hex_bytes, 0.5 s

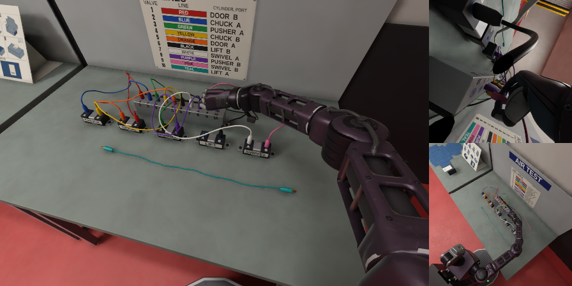R -27 427 555, -41 37 83, -90 0 -44, 3, tips 15 27 89, 16 47 91, 6 38 52, -9 36 47, -18 35 43. Base. Head 0 50. Camera 531, 0 77 64, 100 0 0

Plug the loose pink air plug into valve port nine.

89380383D81587D7CCFFF800800800800800800800800800800800800800800800800800800800800
